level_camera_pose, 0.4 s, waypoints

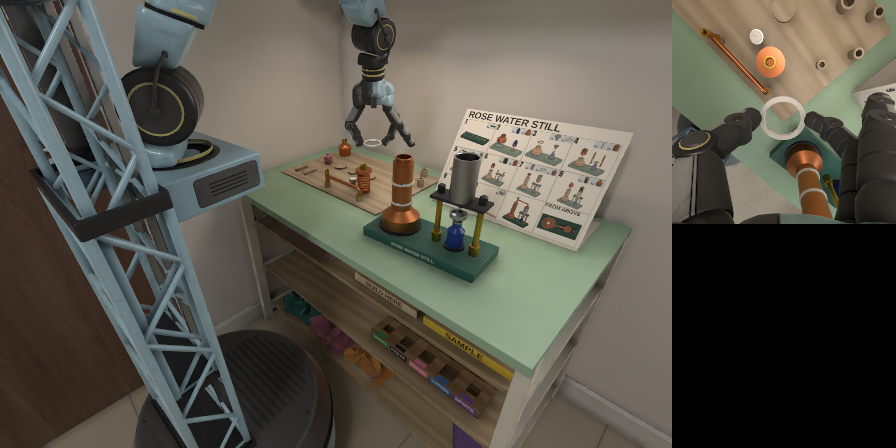R 93 319 1005, 1 98 17, 100 0 -6, 51, tips 0 -40 176, 30 103 173, 0 35 178, -30 108 170. Base. Camera 1285, -3 52 86, 100 5 0
R523580501501598517600500494051t500500500i500500500m500500500r500500500 B500500500

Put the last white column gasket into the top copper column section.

R536567463501599517600500494036t500506499i500505497m500491499
